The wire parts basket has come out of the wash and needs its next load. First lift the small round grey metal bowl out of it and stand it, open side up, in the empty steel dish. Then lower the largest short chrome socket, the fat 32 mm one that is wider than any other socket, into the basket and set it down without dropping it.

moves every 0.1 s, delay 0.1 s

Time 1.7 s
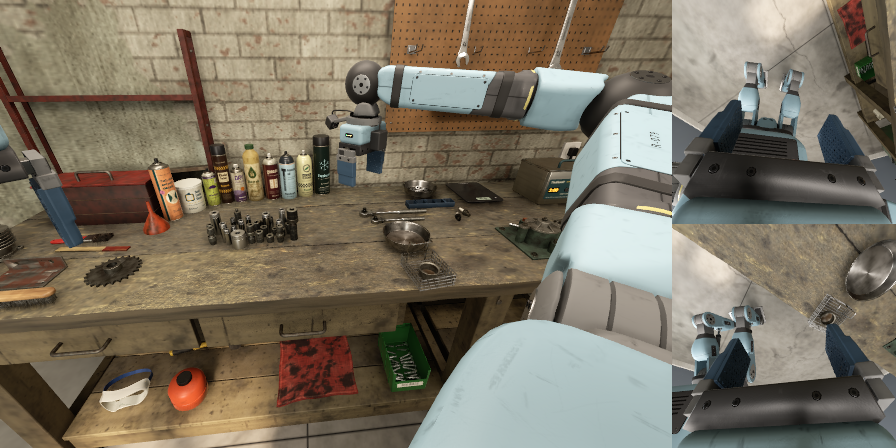C529 R513554392500600500563500578094e607515358 L434534287500600500563500578094e374501208

hold
R506504500500502500500
R515511501500505500500
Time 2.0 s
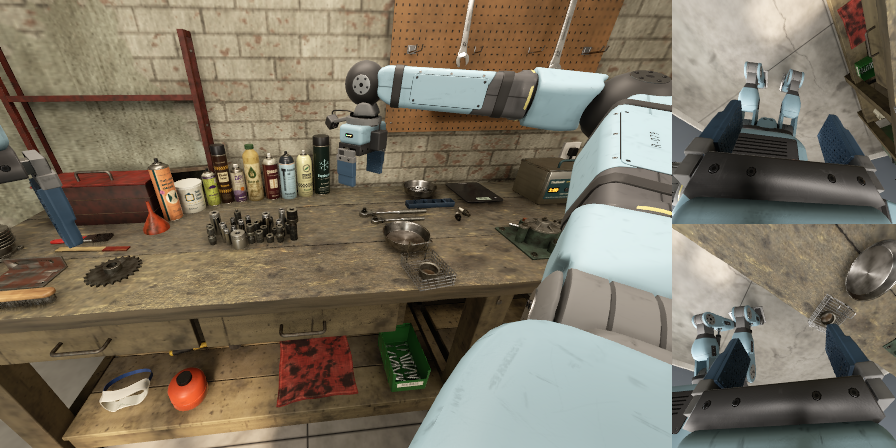C529 R514555392500600500564500577094e608517358 L434534287500600500563500578094e374501209

R521516502500507500500e518532497
R522518502500507500500e517515491
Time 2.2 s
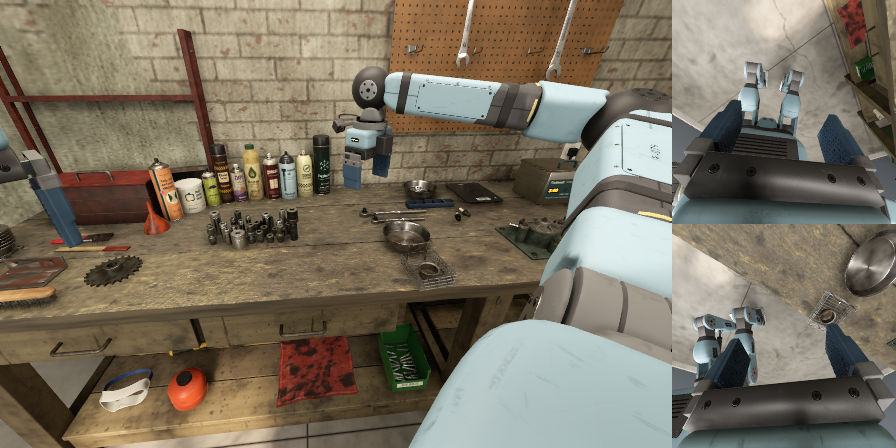C529 R519559393500600500568500573094e612525357 L434534287500600500563500578094e374501208

R521518501500507500500e516490483
R522518500500508499489e516478479
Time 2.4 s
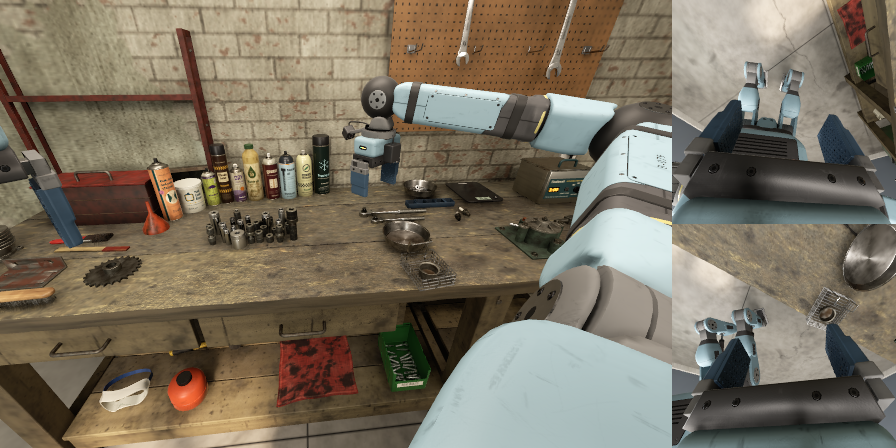C529 R523563393499600500572500570094e615523353 L434534287500600500563500578094e374501208

R530523500500510499500e517473474
R540530502500513500489
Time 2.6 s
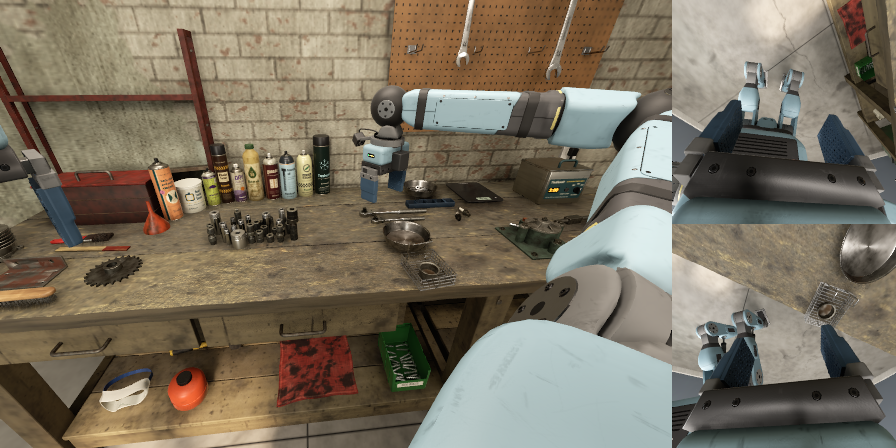C529 R528566393500600500575500566083e617521351 L434534287500600500563500578094e374501209

R544534503500515500500
R543535502500515500489
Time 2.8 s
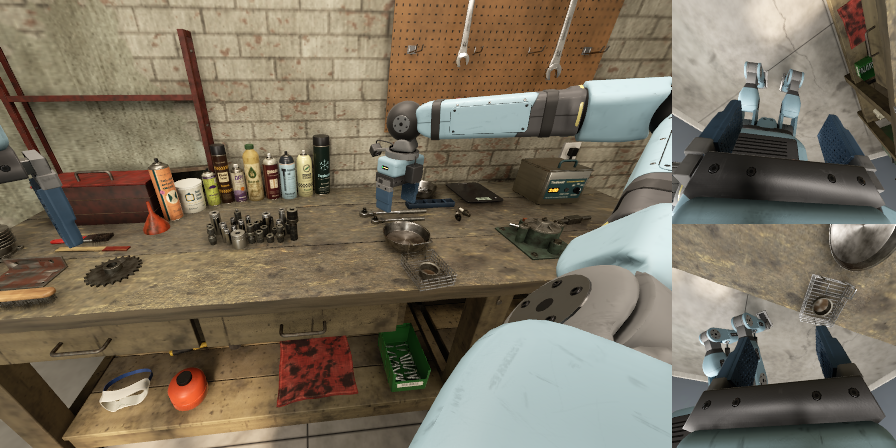C529 R537573394500600500582500557072e621514344 L434534287500600500563500578094e374501208

R541536502500514500500
R540537502500514499500
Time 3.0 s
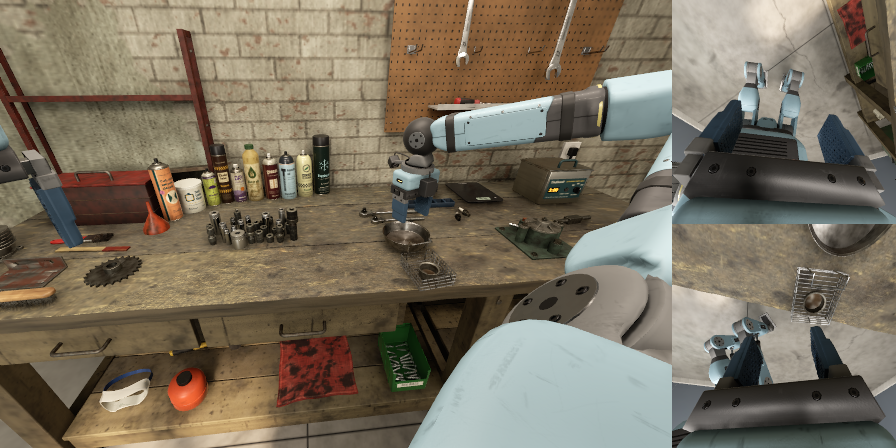C529 R546581394499600500588500548061e624509338 L434534287500600500563500578094e374501208

R537539502500514499500
R532539502500513500500
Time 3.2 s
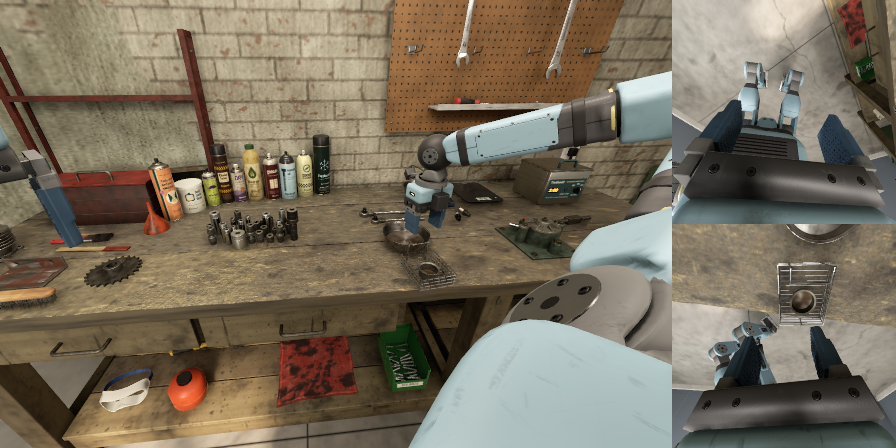C529 R557592395500600500593500536061e626506334 L434534287500600500563500578094e374501209

R522532501500511500500
R512523501500508500500
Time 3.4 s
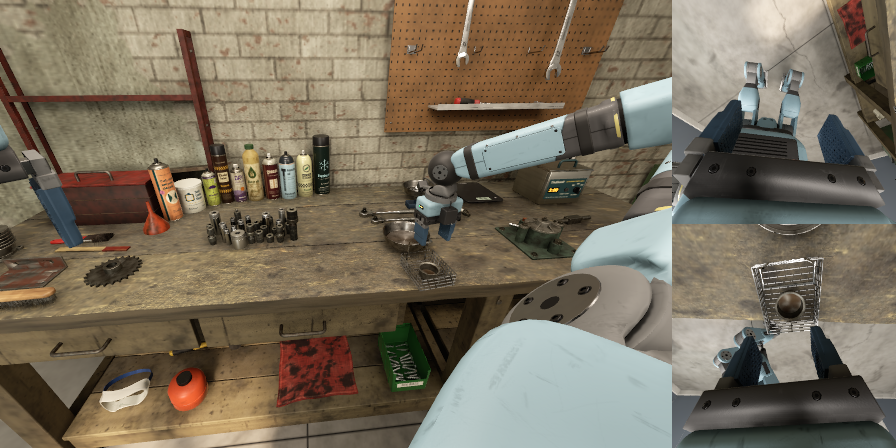C529 R561598395500600500596500529061e626506333 L434534287500600500563500578094e374501208

R504513500
R501504500
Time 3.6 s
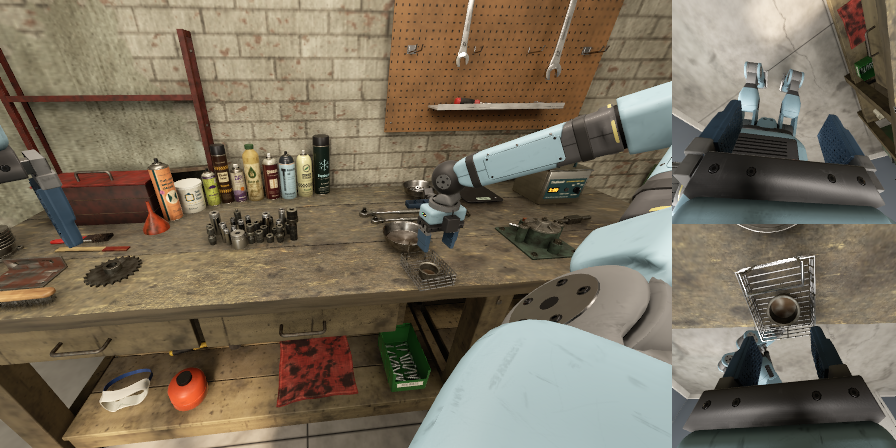C529 R563603395499600500597501524061e626506334 L434534287500600500563500578094e374501208

hold
hold
hold
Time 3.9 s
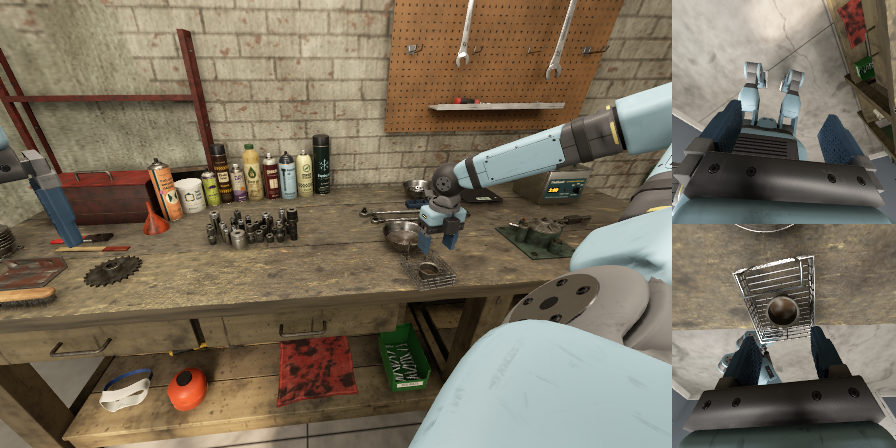C529 R563603395500600500597500524061e626506334 L434534287500600500563500578094e374501208

R499509500
R499519500
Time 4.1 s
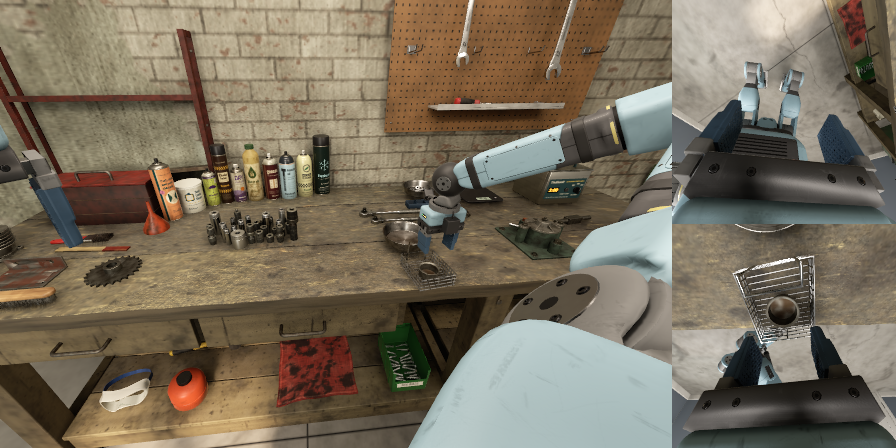C529 R563603395500600500597500524061e626506334 L434534287500600500563500578094e374501208

R500529500
R500533501
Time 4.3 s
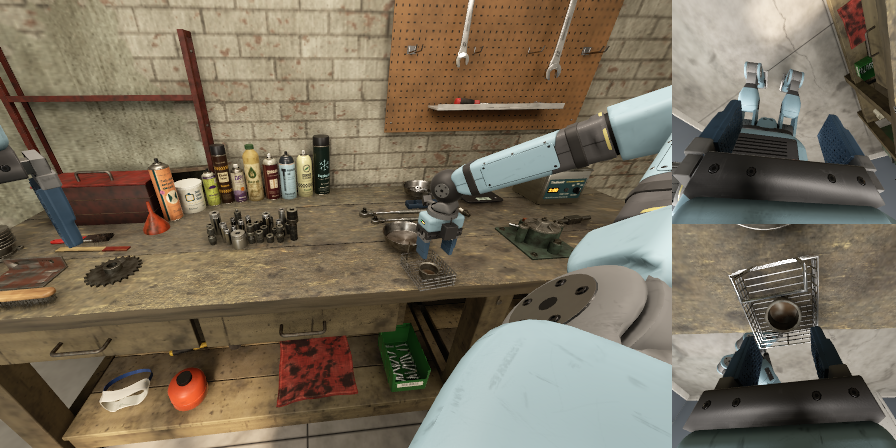C529 R563608395500600500597500524061e625508336 L434534287500600500563500578094e374501209

R499529500
R500523500
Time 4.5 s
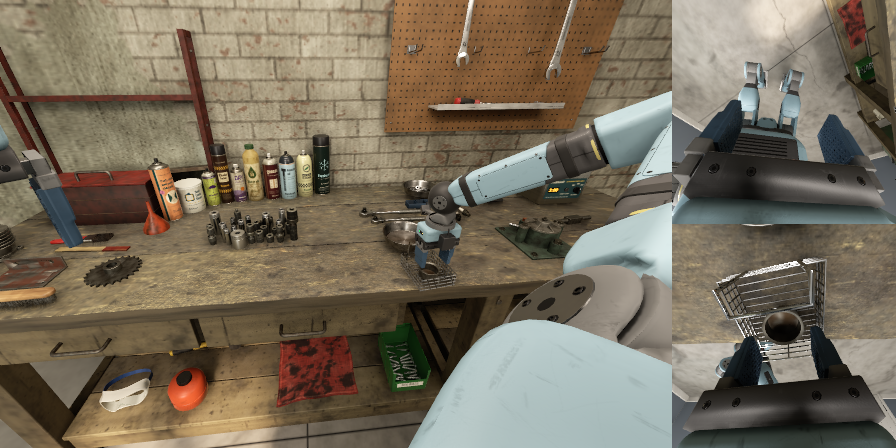C529 R563617395500600500597500524061e624512340 L434534287500600500563500578094e374501208

R500518500
R500514500
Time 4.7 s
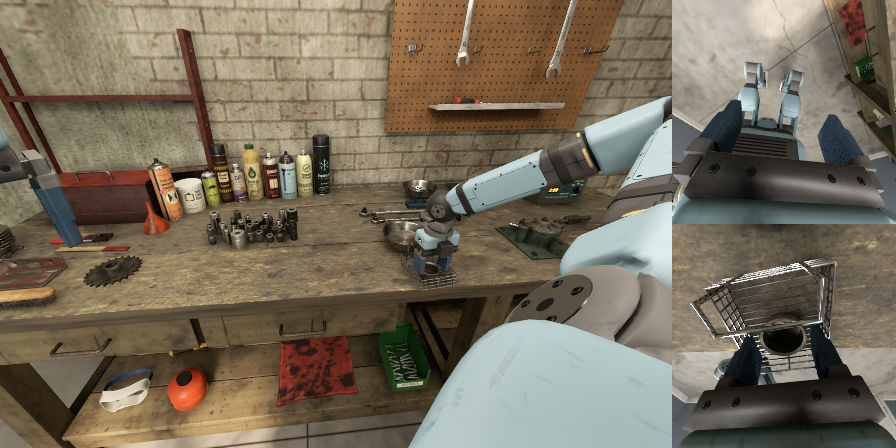C529 R563621395500600500597500524061e623514342 L434534287500600500563500578094e374501208

R500508500
hold
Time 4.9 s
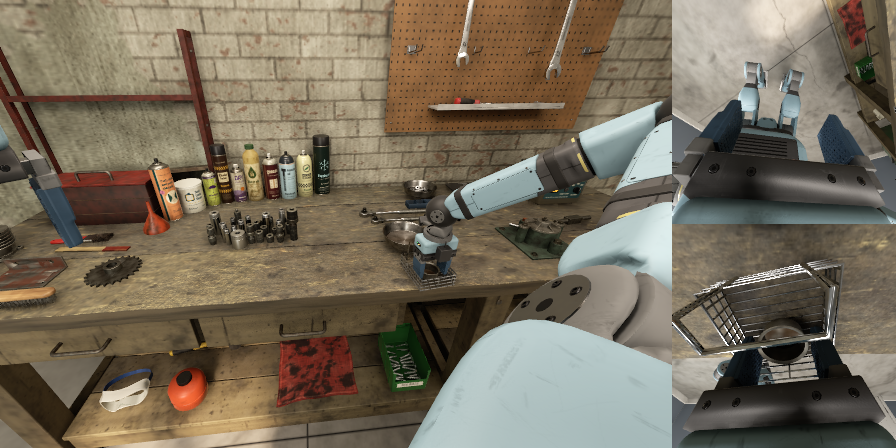C529 R563623395500600500597500524061e623515343 L434534287500600500563500578094e374501208

hold
hold
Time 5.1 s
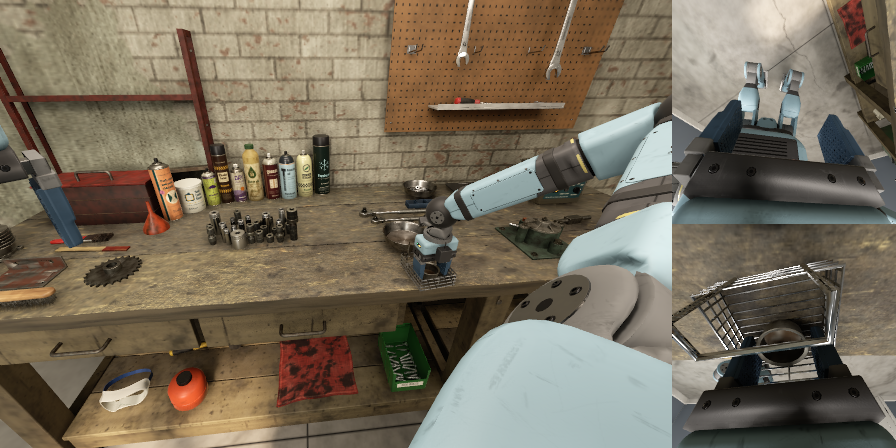C529 R563623395500600500597500524061e623515343 L434534287500600500563500578094e374501208

hold
R500500500500500500495
hold
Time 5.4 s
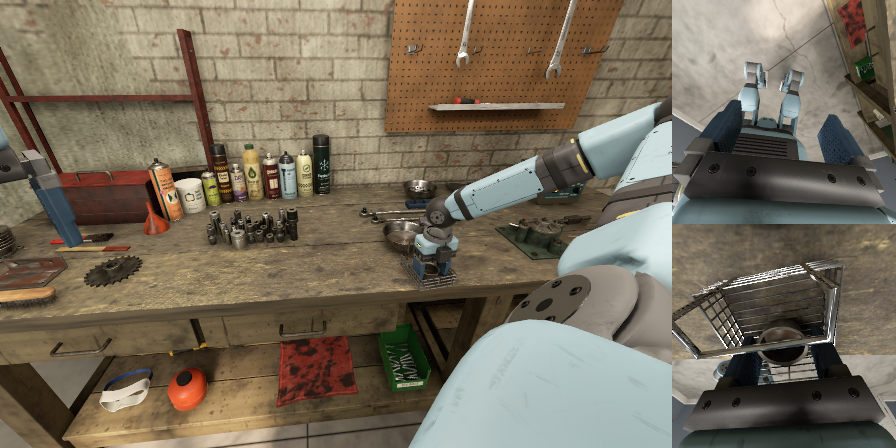C529 R563623395500600500597500524061e623515343 L434534287500600500563500578094e374501208

hold
R500500500500500500495
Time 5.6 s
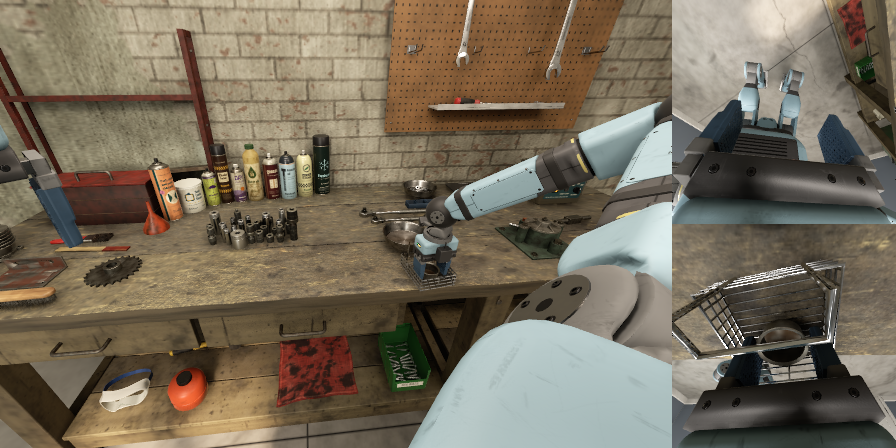C529 R563623395500600500597500524056e623515343 L434534287500600500563500578094e374501208

hold
hold
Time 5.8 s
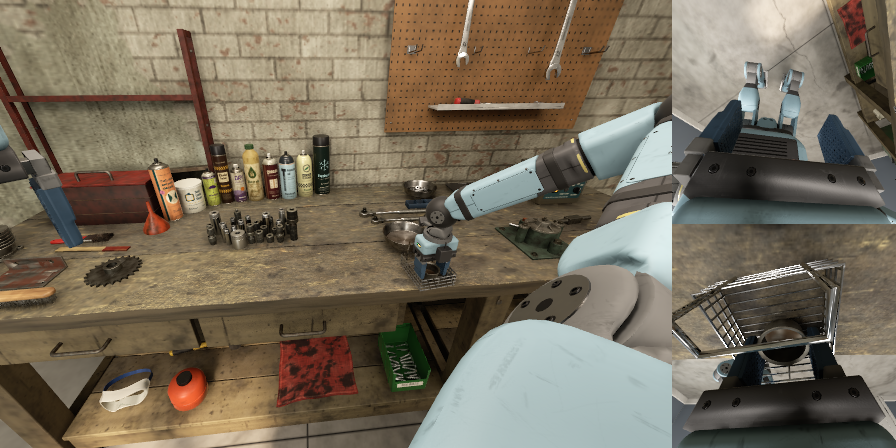C529 R563623395500600500597500524054e623515343 L434534287500600500563500578094e374501208

R500500500500500500495
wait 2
R500492500
R500482500
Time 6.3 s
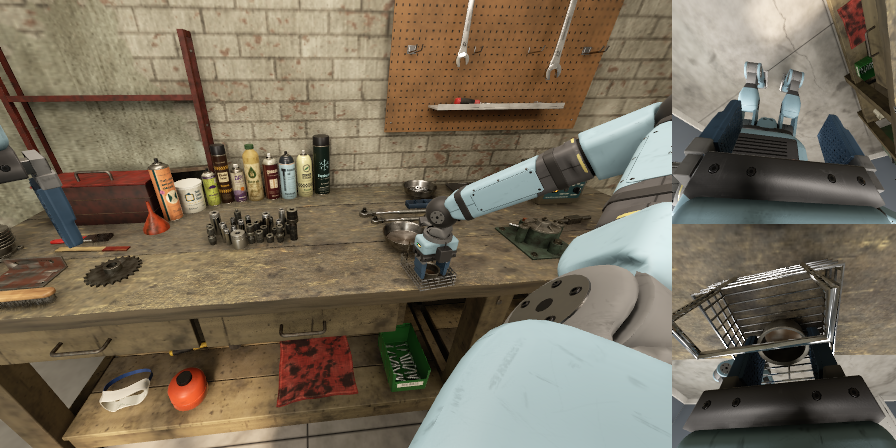C529 R563623395500600500597500524054e623515343 L434534287500600500563500578094e374501208

R499471500
R499463501
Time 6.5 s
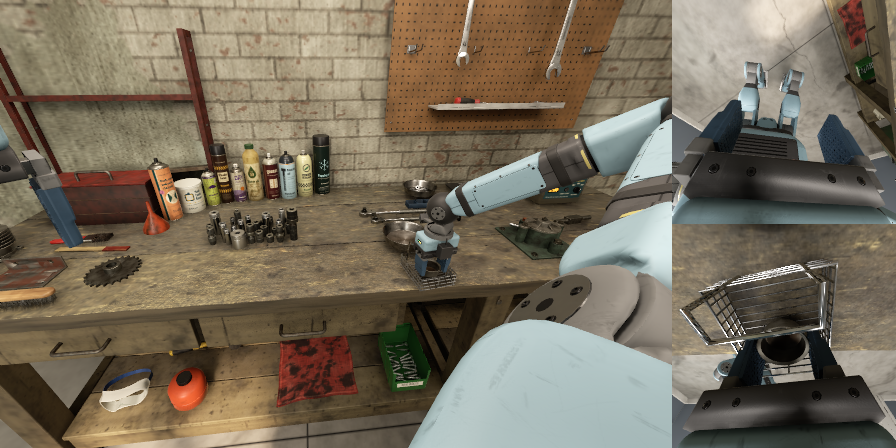C529 R563618395500600500597500524054e624512340 L434534287500600500563500578094e374501208

R499457504
R499457510
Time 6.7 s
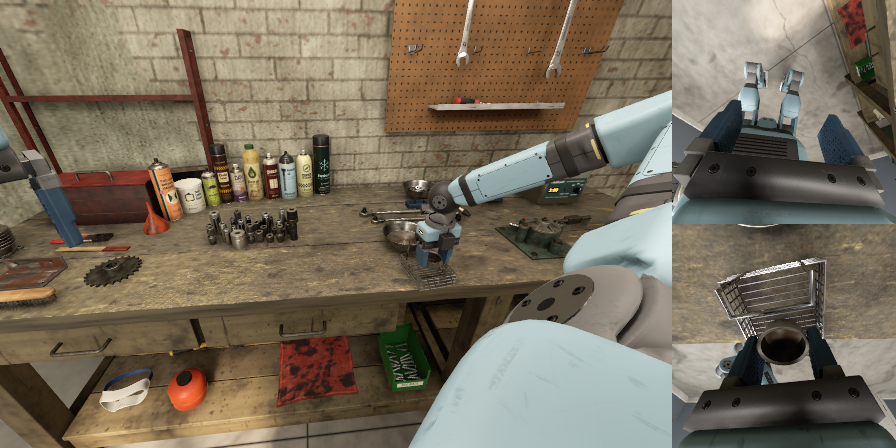C529 R563611396500600500597500524054e624510338 L434534287500600500563500578094e374501208

R497465525
R495476539
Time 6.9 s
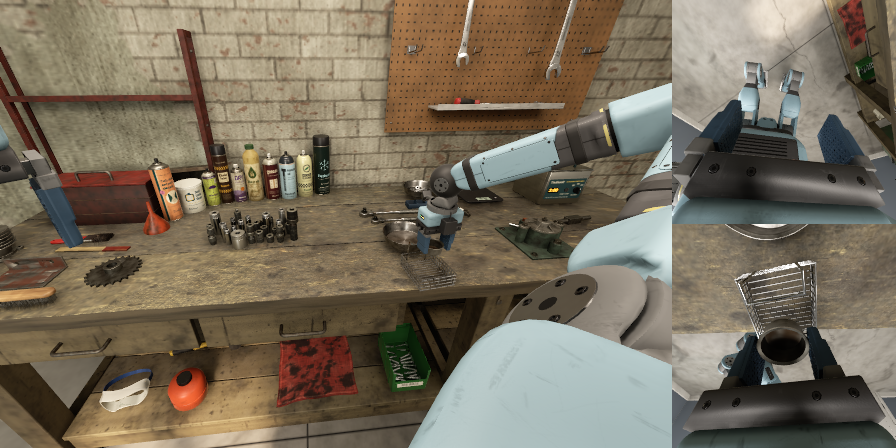C529 R563599399500600500597500524054e625508336 L434534287500600500563500578094e374501209

R493489546
R492498549
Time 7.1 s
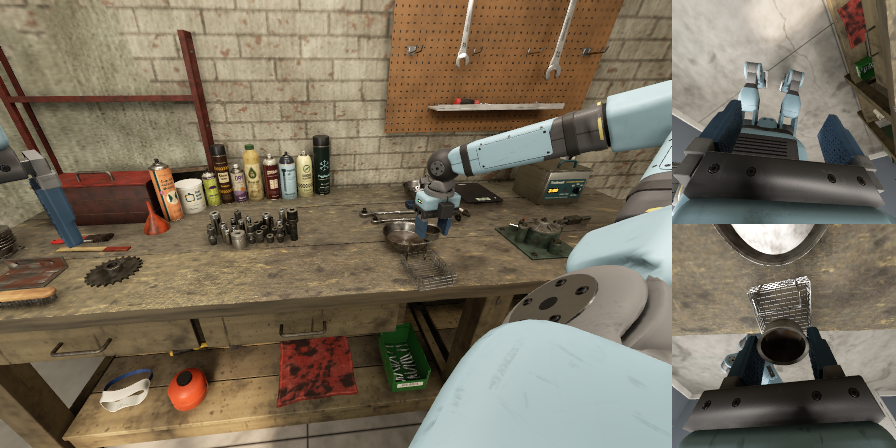C529 R562596406500600500597500524054e624510339 L434534287500600500563500578094e374501209

R493503549
R493506548
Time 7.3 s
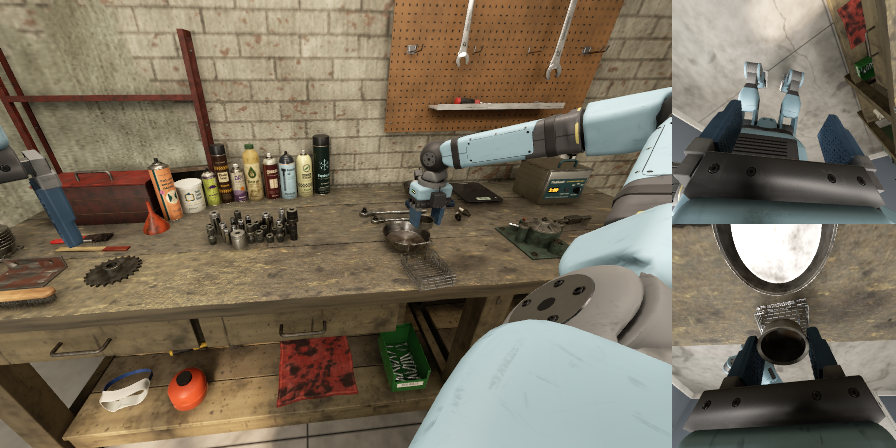C529 R560595416500600499597501524054e622516344 L434534287500600500563500578094e374501208

R493512544
R494518538
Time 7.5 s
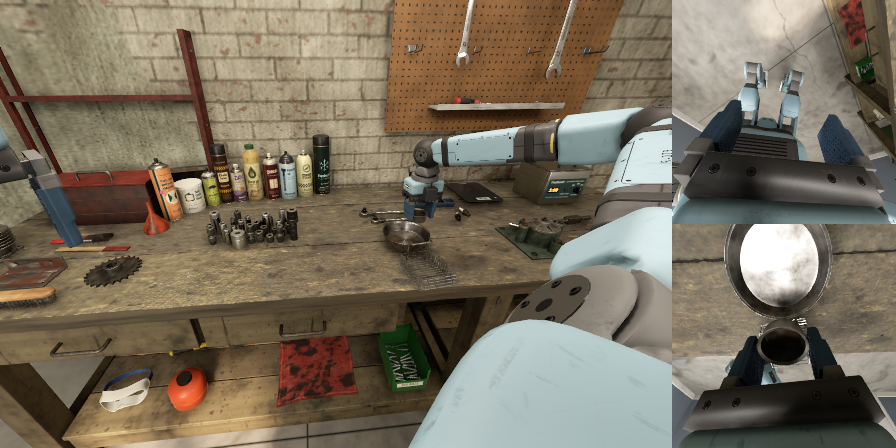C529 R558596429499600499597501524054e617530354 L434534287500600500563500578094e374501208

R496519525
R499517512
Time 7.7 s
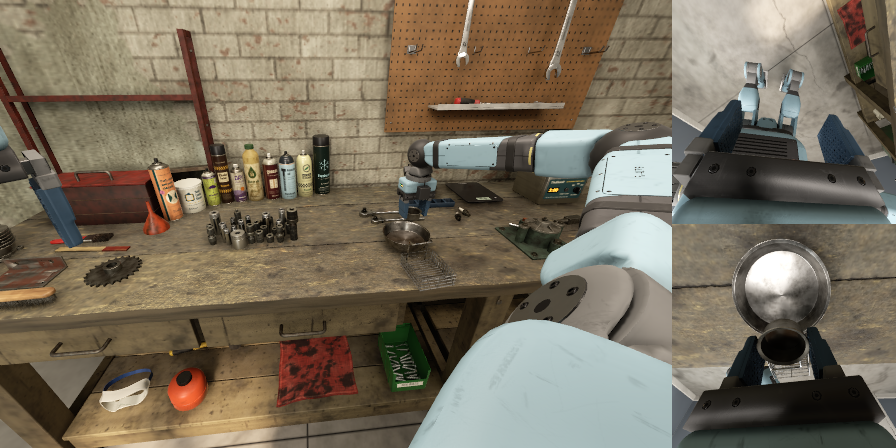C529 R557599435499600499597501524054e616535356 L434534287500600500563500578094e374501208

R500510503
hold
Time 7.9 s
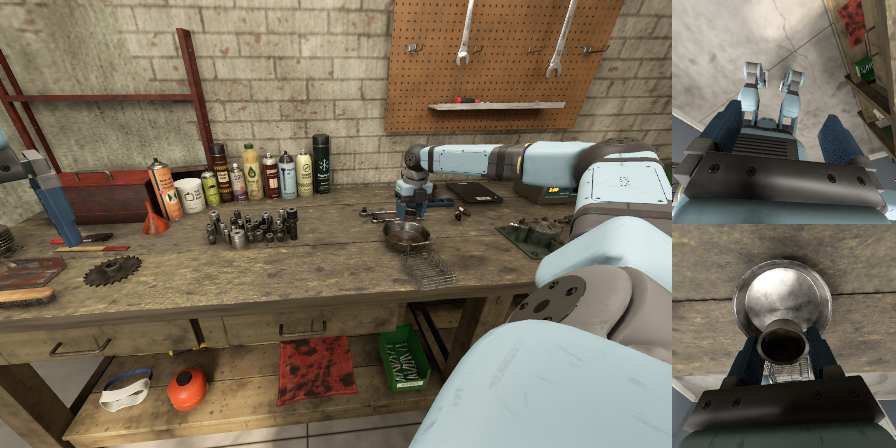C529 R557604438500600500597500524054e614539358 L434534287500600500563500578094e374501208

R499500500
hold
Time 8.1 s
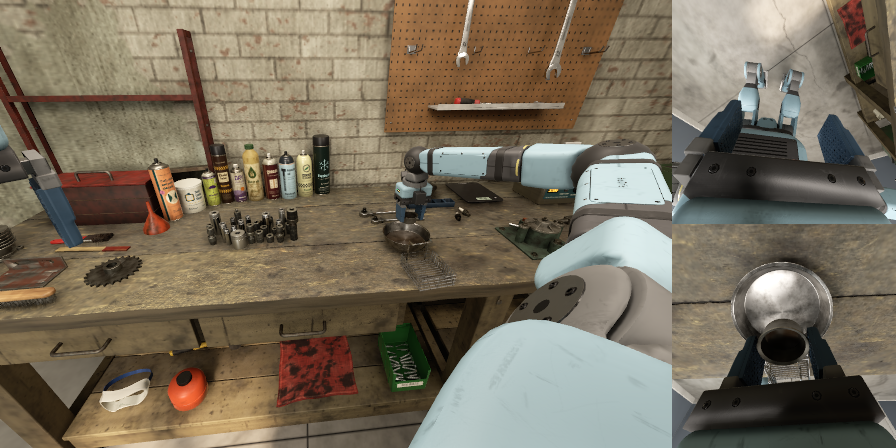C529 R557604438500600500597500524054e614539358 L434534287500600500563500578094e374501209

hold
hold
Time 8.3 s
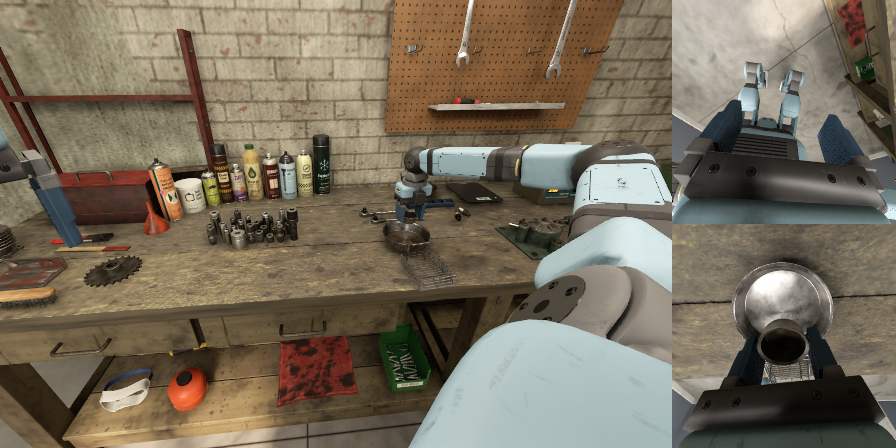C529 R557604438500600500597500524054e614539358 L434534287500600500563500578094e374501208

R500508499
R500518500
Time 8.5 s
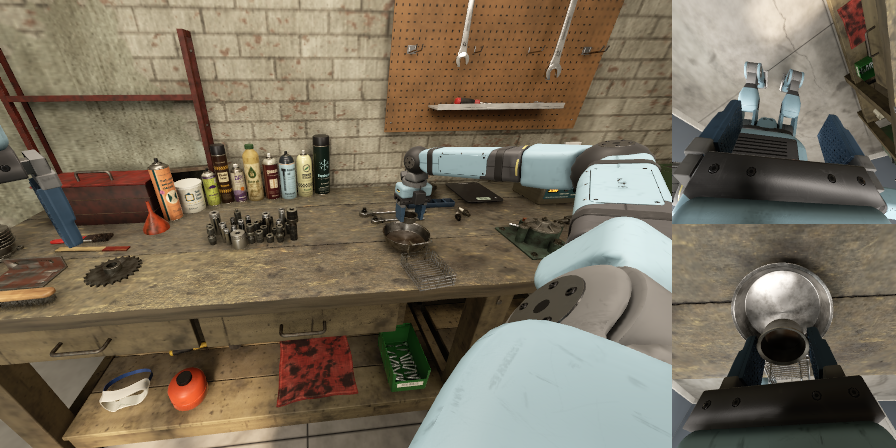C529 R557604438500600500597500524054e614540358 L434534287500600500563500578094e374501208

R500526500
R500529500
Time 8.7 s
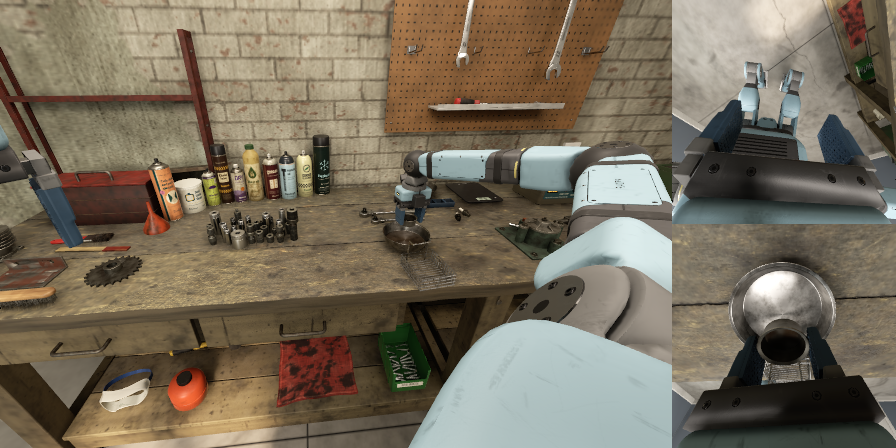C529 R557608438500600500597500524054e613541359 L434534287500600500563500578094e374501209

R501524500
R501518500
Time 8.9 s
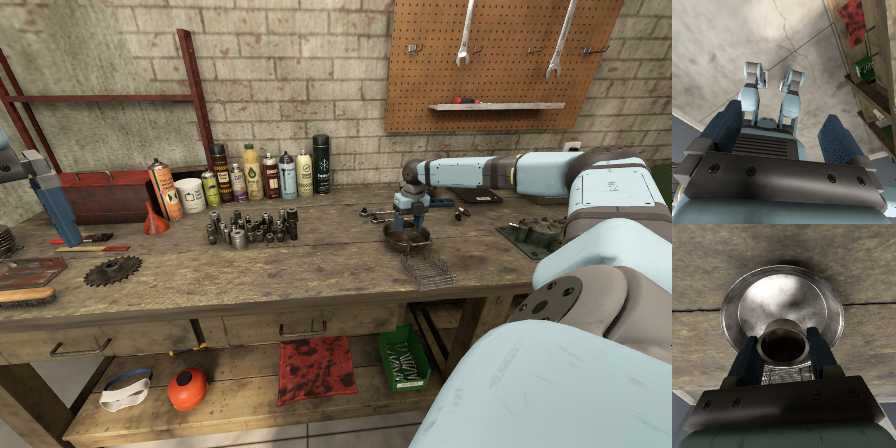C529 R557616438500600500597500524054e612543359 L434534287500600500563500578094e374501208

R500513500
R500509500
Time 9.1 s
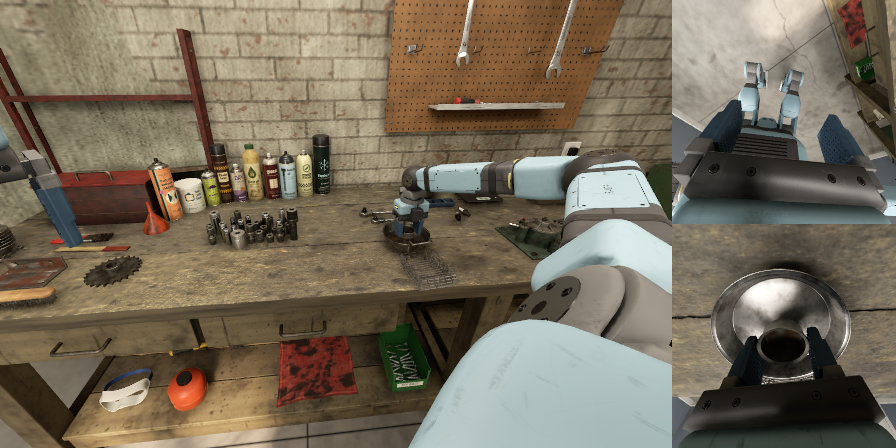C529 R557619438500600500597500524054e612545360 L434534287500600500563500578094e374501208

R500504500
hold
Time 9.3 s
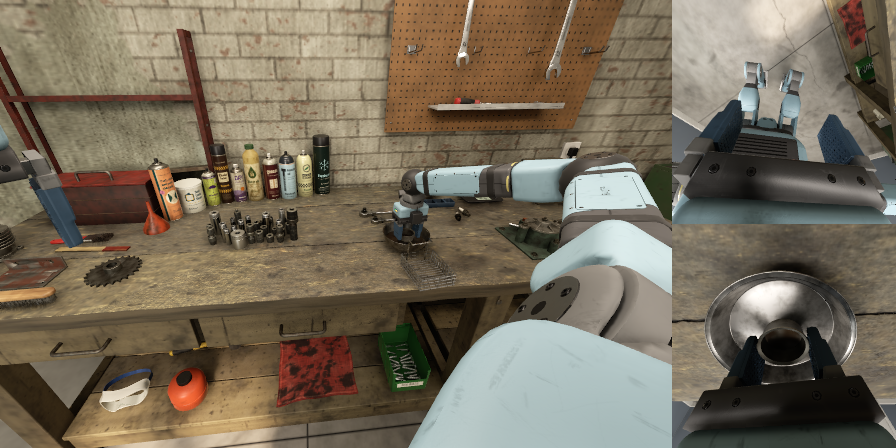C529 R557620438500600500597500524054e612545360 L434534287500600500563500578094e374501209

hold
R500502500500500500514
hold
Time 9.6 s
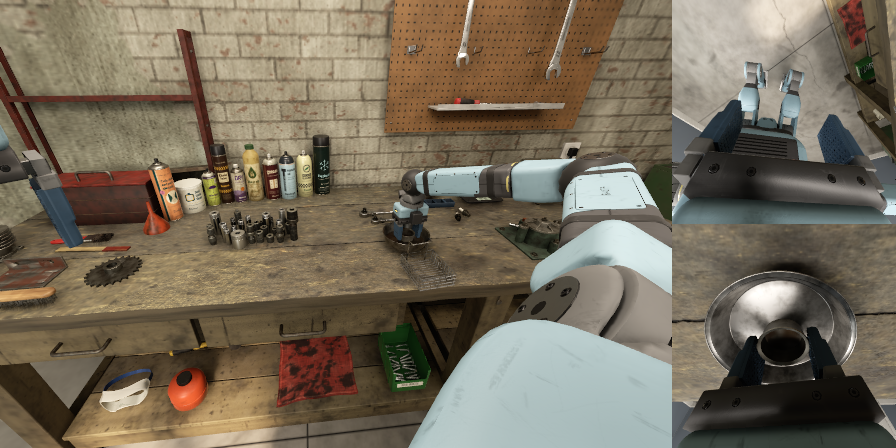C529 R557620439500600500597500524054e612545360 L434534287500600500563500578094e374501209

hold
hold
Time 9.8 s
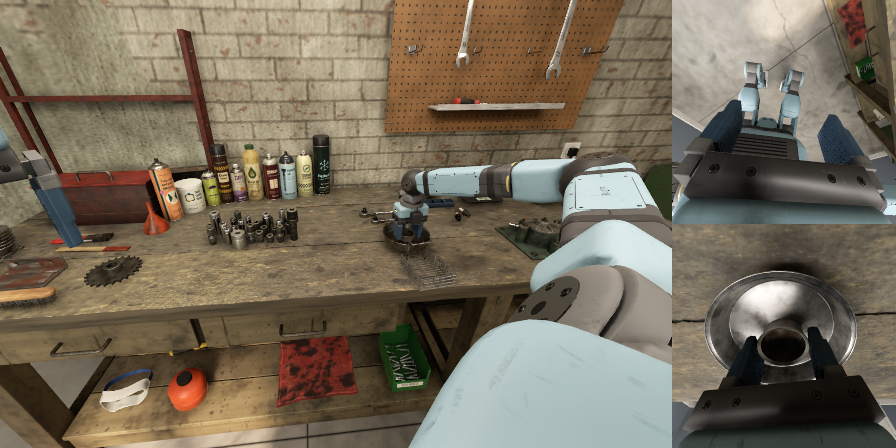C529 R557621438500600500597500524068e612545360 L434534287500600500563500578094e374501209

R500498500
R500488499
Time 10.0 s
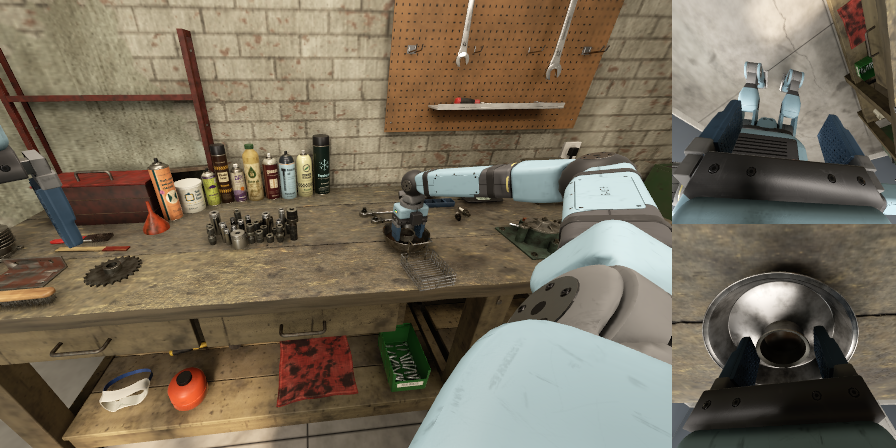C529 R557621438500600500597500524068e612545360 L434534287500600500563500578094e374501208

R499476498
R499463497
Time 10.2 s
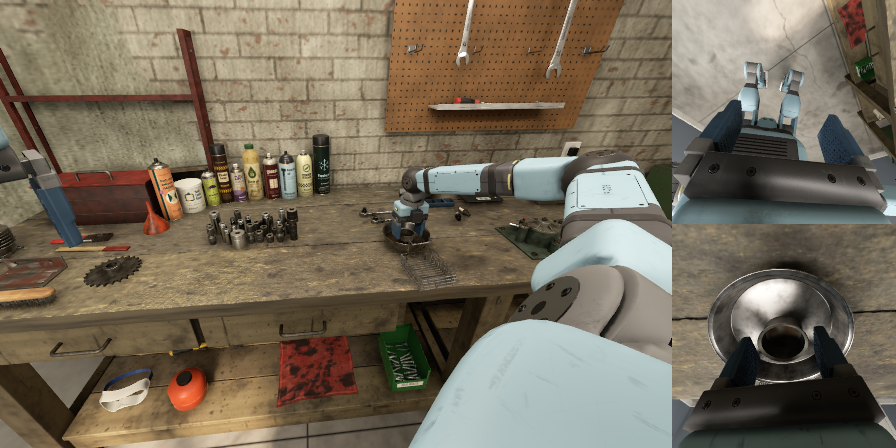C529 R557617438500600500597500524068e612544360 L434534287500600500563500578094e374501208

R496454496
R484453495
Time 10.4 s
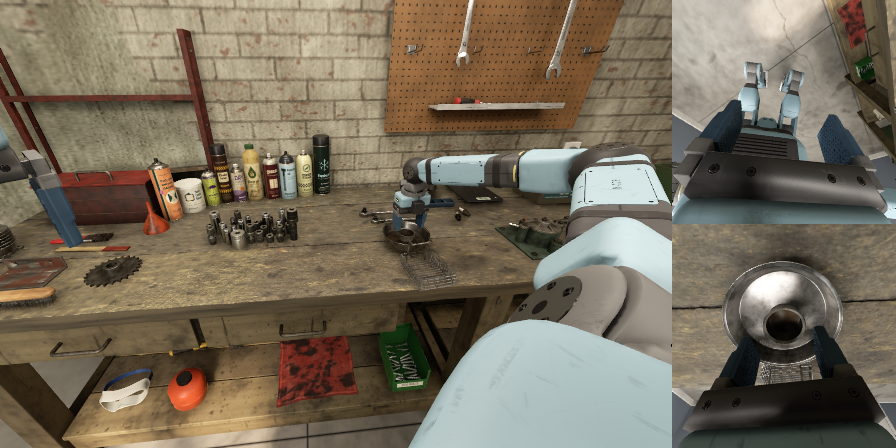C529 R556606437500600501597500524068e614539358 L434534287500600500563500578094e374501208

R471459493
R459473493499501499500
